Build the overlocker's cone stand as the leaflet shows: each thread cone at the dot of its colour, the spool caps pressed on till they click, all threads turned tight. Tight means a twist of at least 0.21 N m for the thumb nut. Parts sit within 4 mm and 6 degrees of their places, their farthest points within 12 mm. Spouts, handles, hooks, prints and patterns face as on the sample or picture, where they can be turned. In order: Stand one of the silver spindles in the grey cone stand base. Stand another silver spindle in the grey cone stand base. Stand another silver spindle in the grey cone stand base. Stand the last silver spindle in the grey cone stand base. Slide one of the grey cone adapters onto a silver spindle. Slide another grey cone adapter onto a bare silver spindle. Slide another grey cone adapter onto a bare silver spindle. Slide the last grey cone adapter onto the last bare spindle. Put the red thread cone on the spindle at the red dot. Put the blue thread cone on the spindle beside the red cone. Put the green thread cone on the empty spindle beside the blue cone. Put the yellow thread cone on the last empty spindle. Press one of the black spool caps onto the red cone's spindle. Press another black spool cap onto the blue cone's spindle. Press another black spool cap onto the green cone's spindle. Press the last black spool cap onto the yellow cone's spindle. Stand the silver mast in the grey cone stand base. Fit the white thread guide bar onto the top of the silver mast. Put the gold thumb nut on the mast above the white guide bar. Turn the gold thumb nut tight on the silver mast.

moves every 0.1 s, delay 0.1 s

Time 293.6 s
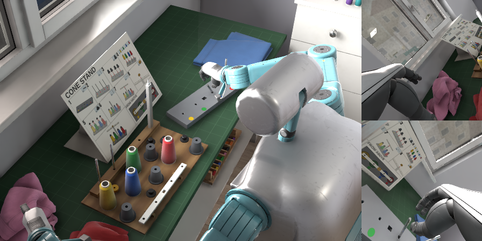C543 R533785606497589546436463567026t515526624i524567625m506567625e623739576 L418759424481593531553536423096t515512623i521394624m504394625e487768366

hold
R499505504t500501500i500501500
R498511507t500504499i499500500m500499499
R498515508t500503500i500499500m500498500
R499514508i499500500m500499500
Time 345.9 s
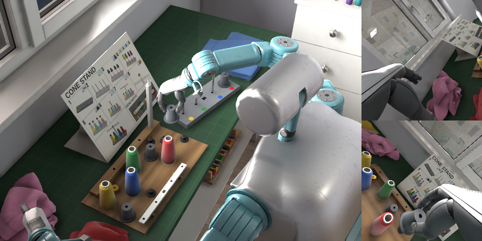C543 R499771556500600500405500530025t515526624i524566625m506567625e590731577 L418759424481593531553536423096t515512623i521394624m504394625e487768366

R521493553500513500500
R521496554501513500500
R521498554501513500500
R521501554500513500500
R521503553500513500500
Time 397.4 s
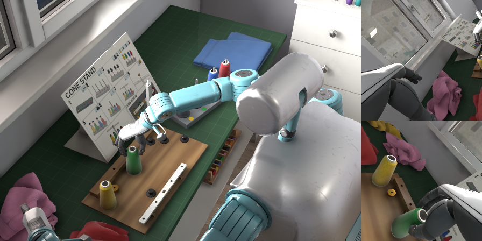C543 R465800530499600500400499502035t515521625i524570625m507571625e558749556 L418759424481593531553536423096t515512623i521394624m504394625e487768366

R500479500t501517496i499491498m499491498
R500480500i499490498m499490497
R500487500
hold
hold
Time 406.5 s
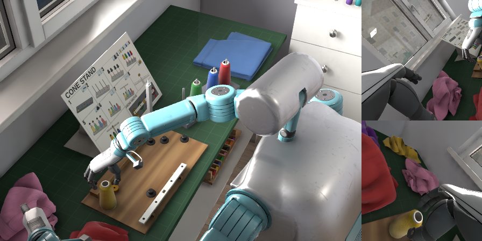C543 R447797493500600500401500485048t515515625i524578626m506578626e537743527 L418759424481593531553536423096t515512623i521394624m504394625e487768366

Rt500504500i500494500m500494500
Rt500504500i500494500m500494500
R500500500t500504500i500494500m500494500
Rt500502499i499498499m500498499
R500499500t501510498i499497499m500496498
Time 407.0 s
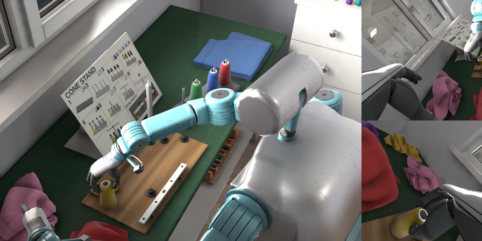C543 R447800493500600500401500485035t515520625i524570626m506570626e537745527 L418759424481593531553536423096t515512623i521394624m504394625e487768366

R500494500t501517496i499494498m500494497
R500485500t501519496i499492498m500492497
R500480500i499491498m500491497
R500480500
R500484500
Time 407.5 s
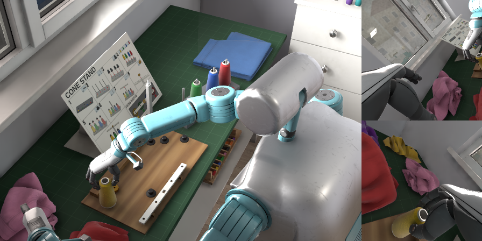C543 R447795493500600500401500485033t515522624i524570625m506570625e537743528 L418759424481593531553536423096t515512623i521394624m504394625e487768366

R500491500
hold
hold
R505497508
R510493518e508495523
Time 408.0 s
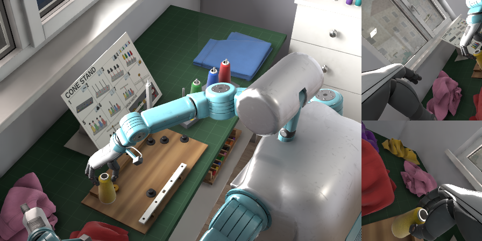C543 R447791493500600500401500485033t515522624i524570625m506570625e537741528 L418759424481593531553536423096t515512623i521394624m504394625e487768366

R517487531500504500500e514492535
R522484539500507500500e519492541
R525481543500509500500e524492542
R526481545500509499500e525491538
R526480545500509499500e527490535
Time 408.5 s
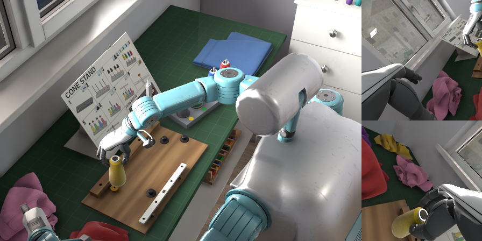C543 R456785509499600500400499493033t515522624i524569625m506570625e545738546 L418759424481593531553536423096t515512623i521394624m504394625e487768366

R526481545500509499500e528491532
R526482545500510500500e528491530
R526482545500510500500
R526482545500509499500
R526482545500509499500
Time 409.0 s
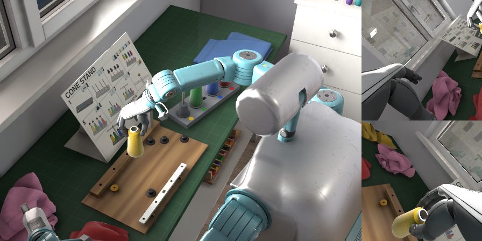C543 R470775532499600500401499510033t515522624i524569625m506570625e560733562 L418759424481593531553536423096t515512623i521394624m504394625e487768366

R526483545500509500500
R526483545500510500500
R526484546500510499500e530490515
R526484545500509499500e529489513
R526486546500509500500e530492512
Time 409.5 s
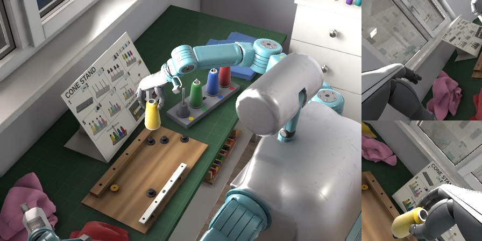C543 R483766555499600500404499527033t515522624i524569625m506570625e576730572 L418758424481593531553537423096t515512623i521394624m504394625e487768366

R527487546500510500500e528494510
R527487547500510500500e527495508
R527488546500509500500e526495507
R527492547500509500500e526495506
R526495546500509499500e522498504
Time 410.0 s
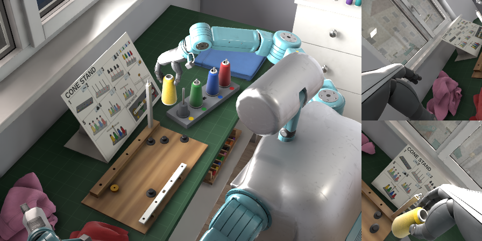C543 R497759579499600500409499542033t515522624i524569625m506570625e591727577 L418759424481593531553537423096t515512623i521394624m504394625e487768366

R523498541500507499500e518499503
R519504532500504500500
R512508522501502500500
R507510512
R503507504
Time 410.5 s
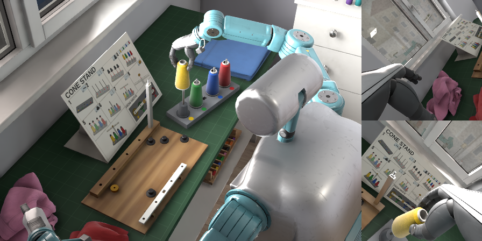C543 R508760598500600500414500552033t515522624i524569625m506570625e600727579 L418759424481593531553536423096t515512623i521394624m504394625e487768366

R501503501
hold
hold
R499509500
R498520500499500501500
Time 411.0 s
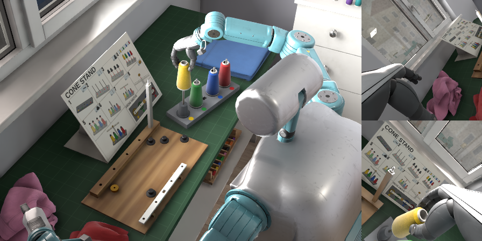C543 R509762599500600500414500552033t515522624i524569625m506570625e601728579 L418759424481593531553536423096t515512623i521394624m504394625e487768366

R499532500
R500539500
R500545500
R499547500
R500542500
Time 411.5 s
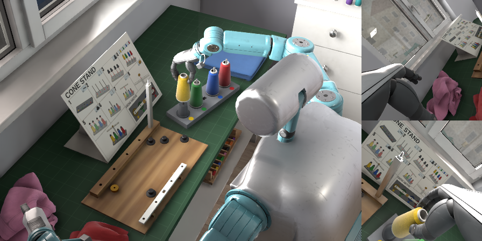C543 R508778599499600499414500552033t515522624i524569625m506570625e602734579 L418759424481593531553536423096t515512623i521394624m504394625e487768366

R500535500t501513497i499494499m500493498e499510498
R500525500t500504500i500498500m500498500
R500517500t500499500i500501500m500501500
Rt500499500i500501500m500501500
R500502500t500499500i500502500m500502500
